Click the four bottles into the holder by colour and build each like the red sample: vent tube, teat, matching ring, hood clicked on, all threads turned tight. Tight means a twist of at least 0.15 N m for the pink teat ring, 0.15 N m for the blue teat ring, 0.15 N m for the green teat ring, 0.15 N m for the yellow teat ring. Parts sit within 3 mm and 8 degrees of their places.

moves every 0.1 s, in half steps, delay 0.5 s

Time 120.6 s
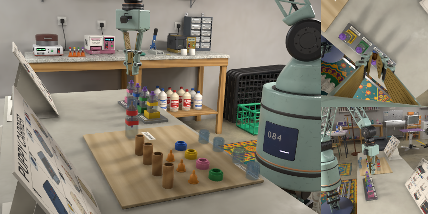C515 R471556620500600498416501555015e543382590

R495506512
hold
hold
R500502500
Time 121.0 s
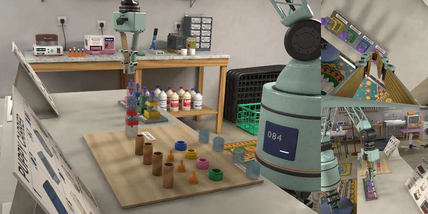C515 R467559633500600499418501557015e539387599

hold
hold
hold
hold
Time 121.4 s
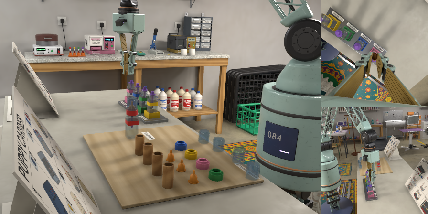C515 R467559634500600500419500558015e538388599

R505502508
R513504517
R514508521
R513510517
R507514513
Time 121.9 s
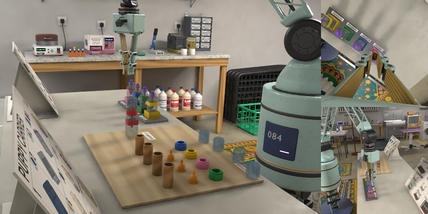C515 R467559634500600500418500558015e538388599

R504514506
R502514502
R502514500
R500516500
